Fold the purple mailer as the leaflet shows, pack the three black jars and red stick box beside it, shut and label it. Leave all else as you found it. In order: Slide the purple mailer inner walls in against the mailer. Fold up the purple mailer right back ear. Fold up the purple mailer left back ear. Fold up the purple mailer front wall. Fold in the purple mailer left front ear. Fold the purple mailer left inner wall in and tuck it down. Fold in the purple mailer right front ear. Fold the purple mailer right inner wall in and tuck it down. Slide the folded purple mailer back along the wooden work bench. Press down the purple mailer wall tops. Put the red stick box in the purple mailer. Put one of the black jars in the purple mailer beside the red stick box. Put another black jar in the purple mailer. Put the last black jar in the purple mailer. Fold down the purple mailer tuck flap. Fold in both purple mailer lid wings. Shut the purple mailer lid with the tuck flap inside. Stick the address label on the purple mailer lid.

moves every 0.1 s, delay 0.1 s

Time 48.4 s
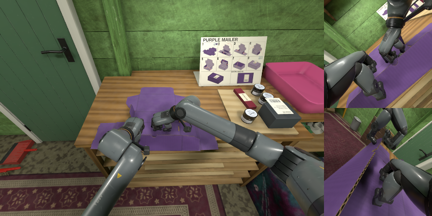C544 R494643354488599509401487505006t514520606i525542564m506544575r487540567e585593288 L475628339505596527483528405011t517485608i525458564m506456575r487460567e428624234 E500545

L506493482505515498500
L498490485503522498500
L493487488502526498500
L494489493501520499500
L497494497500512499500
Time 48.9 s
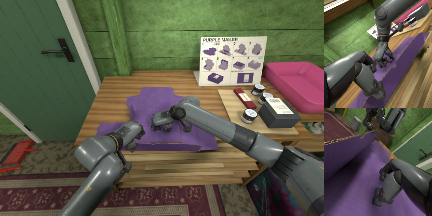C544 R494643354488599509401487505006t514520606i525542564m506544575r487540567e585592288 L476622330518594530454535419011t518485608i525458564m506456575r487460567e412619227 E500545

L498497499500509499500
L498497499500508499500e491495500
L497497499500507500500e514507494
L498497499500507500500e543520489
L499496500500508500500e575527488
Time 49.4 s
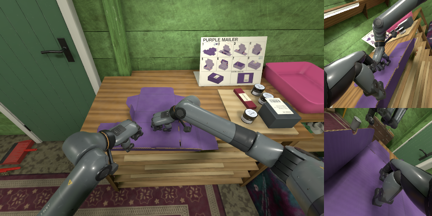C544 R494643354488599509401487505006t514520606i525542564m506544575r487540567e585592288 L475619328523593528442536427011t518485608i525458564m506456575r487460567e407616227 E500545

L500498499500508499500e584521492
L501500499e553509496
Le518502500
hold
hold
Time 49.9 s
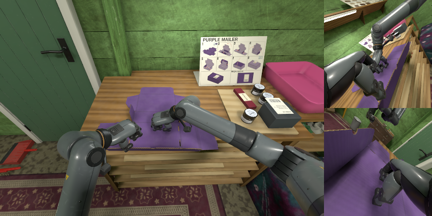C544 R494643354488599509401487505006t514520606i525542564m506544575r487540567e585592288 L474617326526593527436538433011t518485608i525458564m506456575r487460567e435624223 E500545

hold
hold
L500503504
L500504505
L500503505
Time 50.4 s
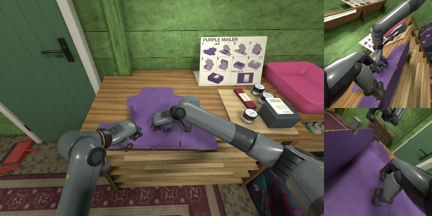C544 R494643354488599509401487505006t514520606i525542564m506544575r487540567e585592288 L474618327526593527436537433011t518485608i525458564m506456575r487460567e435624223 E500545

hold
hold
hold
L488504497500513500500e465495506
R502520497499500502500 L476506491500526500500e445491512
L468505488500532500500e452490516
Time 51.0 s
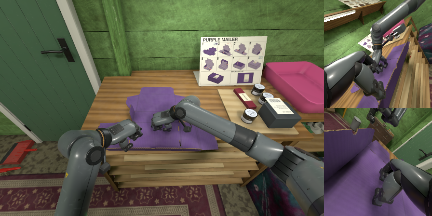C544 R494643354488599509401487505006t514520606i525542564m506544575r487540567e585592288 L474618327527593526435537434011t518485608i525458564m506456575r487460567e430624225 E500545

R502520497500500502500 L470505488500532499500e466491519
L475507490500529499500e475492518
R503520497499500502500 L479512492499524500500e482494515
R502520497499500502500 L485520495499516500500
L491525499499510500500
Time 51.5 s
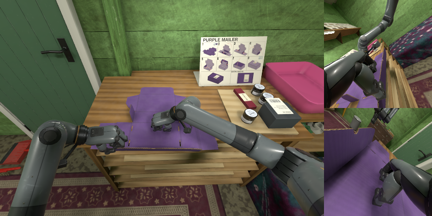C545 R494643354488599512401487505006t514520606i525542564m506544575r487540567e585593287 L459622319536593508409537481011t518485608i525458564m506456575r487460567e412619233 E500545

R503520497500500502500 L495524505
L496519511
L495508520
R502520498499500502500 L495497527
R502520498500500502500 L500492531500501500500
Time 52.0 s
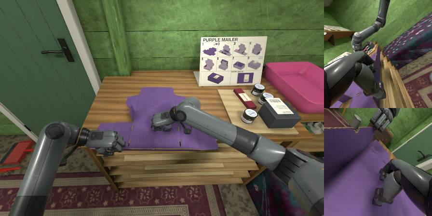C544 R494643354488598514401487505006t514520606i525542564m506544575r487540567e586593287 L455631321537593505408537489011t518485608i525458564m506456575r487460567e411619237 E500545

L506491530500502500500
R502520498499499502500 L513492528500503500500
R502520498499499502500 L520494524500504500500
R503520498499500502500 L526497517500506500500
R503520498499500502500 L528499509500508500500
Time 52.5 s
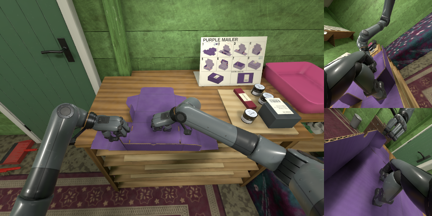C544 R494643354488598516401487504007t514520606i525542564m506544575r487540567e587593286 L459627334537593503408537492012t518486608i525458564m506456575r487460567e411617253 E500545

R502520498500500502500 L529502501500511500500
R502520498 L528506494500514500500
R502520498499500502500 L525510490500515500500
R503520498499500502500 L522512490500514500500
L517513490499512500500
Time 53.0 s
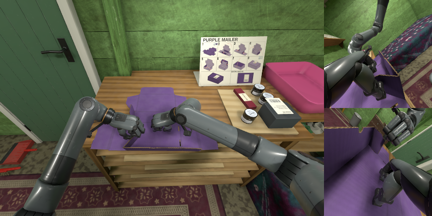C544 R494643354488598518401487504006t514520606i525542564m506544575r487540567e587594286 L475628333537593495408537514012t517485608i525458564m506456575r487460567e415616262 E500545

R502520498500499502500 L513513491499510500500
L511514491500508500500e507503499
R503520499499500502500 L509515491500506500500
R503520499499500502500 L506513493499504500500
hold
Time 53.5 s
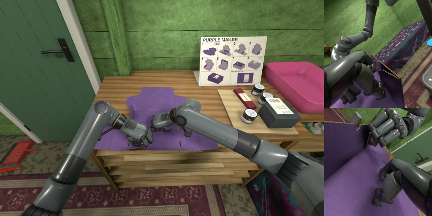C544 R494643354488597521401487503006t514520606i525542564m506544575r487540567e587594285 L482634326536593489412537529011t517485608i525458564m506456575r487460567e418617262 E500545

R502520499499500502500 L496496507499496500500
R502520499500500502500 L491485515500490500500
L491475517500486500500
L495469516500484500500
R503520499499500502500 L498465514499482500500
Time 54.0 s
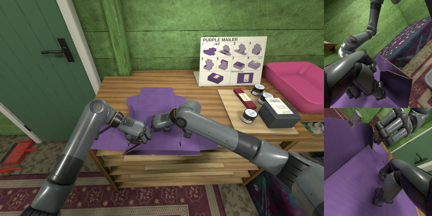C544 R494643354488597523401487503006t514520606i525542564m506544575r487540567e588594285 L479628330536593492409537520011t517485608i525458564m506456575r487460567e417616262 E500545

L500466513499482499500
R503520499499499502500 L501479508500489499500
hold
L500502503
hold
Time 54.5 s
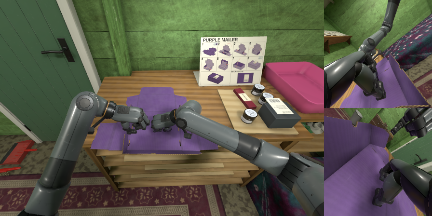C544 R494643354487596524401486503006t514520606i525542564m506544575r487540567e588595284 L479614334537593501407537499011t517485608i525458564m506456575r487460567e416616261 E500545

hold
hold
hold
L474503504499499500500e494500495
L448504504499498500500e485497489
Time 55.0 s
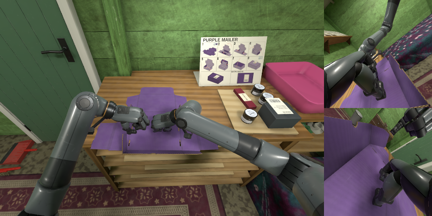C544 R494643354487596524401486503006t514520606i525542564m506544575r487540567e588595284 L479615334538593501407538499011t517485608i525458564m506456575r487460567e416616261 E500545

L436504504500498500500e480495488
L435504504500498500500
L438506504499498500500e475490491
L441509504499498500500e470485490
L447517503e476487491
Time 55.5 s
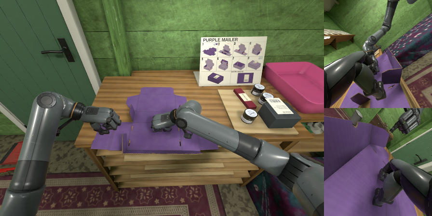C544 R494643354487596524401486503006t513520606i525542564m506544575r487540567e588595284 L452615334538593502407538496011t517485608i525458564m506456575r487460567e406613256 E500545

L455524503499499500500e485491493
L462532503e484490492
L467537504e486491494
L473539504500500501500
L481538503
